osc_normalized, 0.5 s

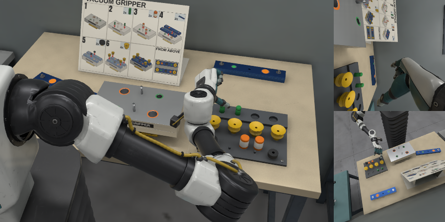R 454 -494 183, 50 -61 -61, 86 40 31, 72, tips 15 -12 123, 15 106 124, 6 43 74, -10 40 66, -21 39 60. Base. Camera -467 -394 938, 73 5 -68, 6 -100 -1

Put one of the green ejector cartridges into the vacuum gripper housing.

[0.101, -0.043, -0.122, 0.083, 0.157, 0.011, -0.04, 0.002, 0.093, 0.010, -0.002, -0.105, 0.009, 0.000, 0.000, 0.000, 0.000, 0.000, 0.000, 0.000, 0.000, 0.000, 0.000, 0.000, 0.000]
